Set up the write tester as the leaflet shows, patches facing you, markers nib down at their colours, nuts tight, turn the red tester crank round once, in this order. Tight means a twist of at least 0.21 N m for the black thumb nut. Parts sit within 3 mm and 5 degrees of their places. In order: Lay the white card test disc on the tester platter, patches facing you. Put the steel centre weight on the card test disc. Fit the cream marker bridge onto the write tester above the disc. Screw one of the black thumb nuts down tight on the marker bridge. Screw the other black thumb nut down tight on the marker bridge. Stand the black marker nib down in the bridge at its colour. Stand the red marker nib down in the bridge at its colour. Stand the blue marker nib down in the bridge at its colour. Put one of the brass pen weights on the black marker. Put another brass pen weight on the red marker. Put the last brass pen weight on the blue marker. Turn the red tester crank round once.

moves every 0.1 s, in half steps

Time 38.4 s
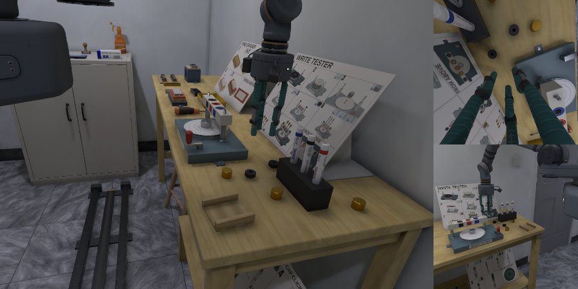C524 R538561418499600501421500438042e506440397

R547560434500480498500
R544556437500480498500
R527534462500488500500
R508510489
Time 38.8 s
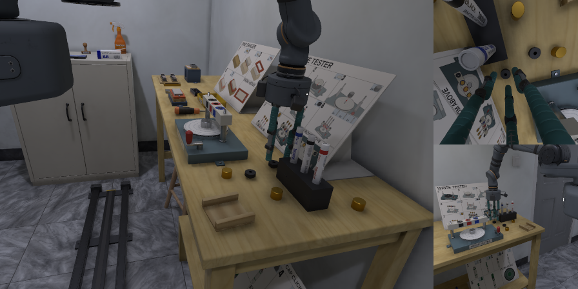C524 R545571407499600501429500430042e516448390

hold
hold
hold
hold
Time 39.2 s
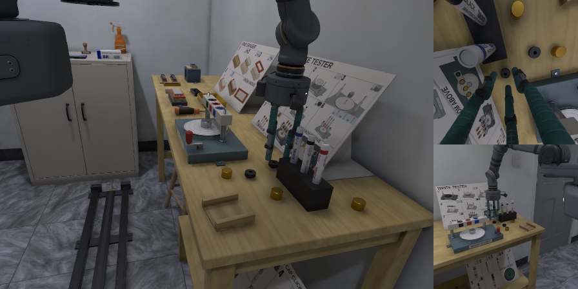C524 R545571408500600500429500430042e516448390

hold
R500500500
hold
hold
R502524500
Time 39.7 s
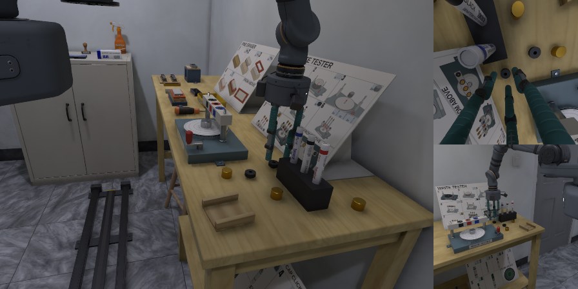C524 R545571408500600500429500430042e516448390

R502544500
R500536500
R500516500500500498460
R500504498500500498460
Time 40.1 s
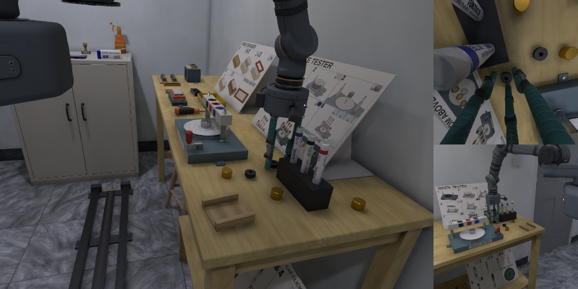C524 R546578408500600500429500430042e518454391

R498500498500500500460
R500500500500500500462
hold
hold
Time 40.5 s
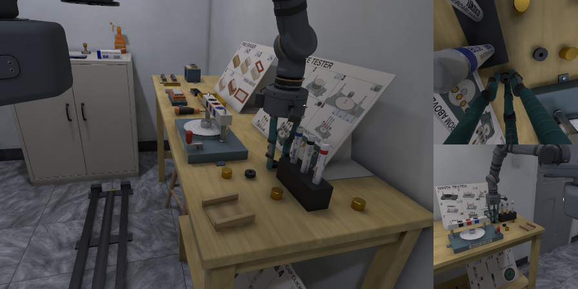C524 R545578408500600500429501430027e518454391

R500498500
R500488500
R497474504500498500500
R481452525500484500500
